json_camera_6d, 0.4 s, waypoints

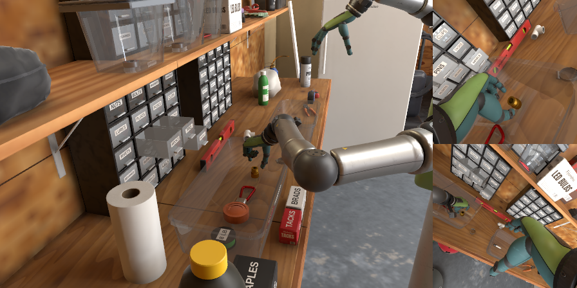R 405 -324 1190, 6 91 42, -93 -11 36, 96, tips 15 -12 123, 21 106 124, 4 106 125, -13 107 122, -28 104 102. L 145 64 1234, -3 86 51, 67 39 -63, 28, tips 15 -17 125, 15 -76 125, 6 -44 74, -10 -40 66, -21 -39 60. Camera 653, -6 -91 -42
{"right": {"position": [0.405, -0.324, 1.190], "rotation": [-0.373, 0.409, -0.833, -0.926, -0.107, 0.362], "gripper": 0.096, "thumb": [0.015, -0.012, 0.123], "index": [0.021, 0.106, 0.124], "middle": [0.004, 0.106, 0.125], "ring": [-0.013, 0.107, 0.122], "little": [-0.028, 0.104, 0.102]}, "left": {"position": [0.145, 0.064, 1.234], "rotation": [0.743, -0.323, 0.586, 0.669, 0.394, -0.631], "gripper": 0.028, "thumb": [0.015, -0.017, 0.125], "index": [0.015, -0.076, 0.125], "middle": [0.006, -0.044, 0.074], "ring": [-0.010, -0.040, 0.066], "little": [-0.021, -0.039, 0.060]}}

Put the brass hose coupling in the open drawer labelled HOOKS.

{"right": {"position": [0.405, -0.324, 1.190], "rotation": [-0.373, 0.409, -0.833, -0.926, -0.107, 0.362], "gripper": 0.096, "thumb": [0.015, -0.012, 0.123], "index": [0.021, 0.106, 0.124], "middle": [0.004, 0.106, 0.125], "ring": [-0.013, 0.107, 0.122], "little": [-0.028, 0.104, 0.102]}, "left": {"position": [0.143, 0.093, 1.252], "rotation": [0.743, -0.324, 0.586, 0.669, 0.395, -0.629], "gripper": 0.028, "thumb": [0.015, -0.017, 0.125], "index": [0.015, -0.076, 0.125], "middle": [0.006, -0.044, 0.074], "ring": [-0.010, -0.039, 0.066], "little": [-0.021, -0.039, 0.060]}}
